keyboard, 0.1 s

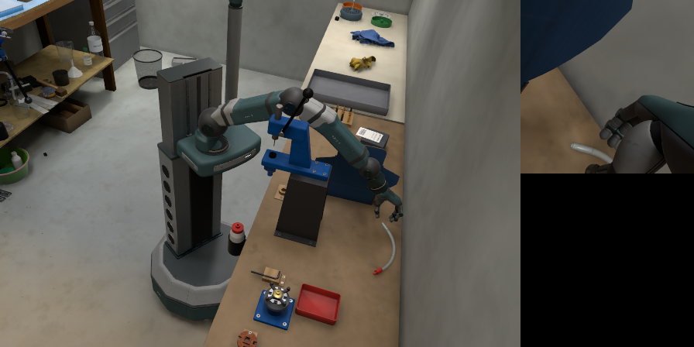R 577 1105 1064, -2 99 -15, 99 0 -14, 36, tips 15 21 124, 21 73 125, 4 72 125. Base. Camera 1169, 6 66 75, 100 -9 0

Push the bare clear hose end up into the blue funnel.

> d4 f6 x2 thumb 0 3 0 index 0 -1 0 middle 0 -1 0
